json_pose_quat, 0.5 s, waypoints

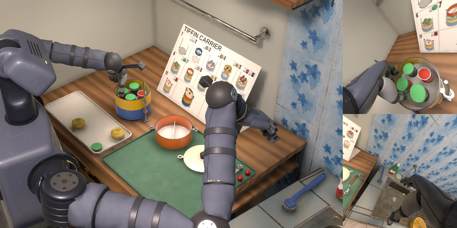R 569 -227 392, 0 0 -100, 100 0 0, 96, tips 15 -12 123, 21 106 124, 4 106 125, -13 107 122, -28 104 102. L 516 512 107, 0 1 -100, -50 -87 -1, 29, tips 14 -16 125, 14 -75 125, 7 -44 66, -10 -42 57, -22 -41 53. Base. Camera -93 -1064 1332, 36 69 -63, 88 -47 -1
{"right": {"position": [0.569, -0.227, 0.392], "rotation": [0.000, -0.707, -0.707, 0.000], "gripper": 0.096, "thumb": [0.015, -0.012, 0.123], "index": [0.021, 0.106, 0.124], "middle": [0.004, 0.106, 0.125], "ring": [-0.013, 0.107, 0.122], "little": [-0.028, 0.104, 0.102]}, "left": {"position": [0.516, 0.512, 0.107], "rotation": [0.006, -0.966, 0.258, 0.000], "gripper": 0.029, "thumb": [0.014, -0.016, 0.125], "index": [0.014, -0.075, 0.125], "middle": [0.007, -0.044, 0.066], "ring": [-0.010, -0.042, 0.057], "little": [-0.022, -0.041, 0.053]}, "base": [0.000, 0.000, 0.000]}

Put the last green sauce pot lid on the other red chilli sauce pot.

{"right": {"position": [0.569, -0.228, 0.392]}, "left": {"position": [0.471, 0.481, 0.138], "rotation": [0.012, -0.973, 0.229, -0.003], "gripper": 0.028, "thumb": [0.014, -0.017, 0.124], "index": [0.015, -0.076, 0.125], "middle": [0.006, -0.044, 0.074], "ring": [-0.010, -0.041, 0.062], "little": [-0.021, -0.039, 0.058]}}
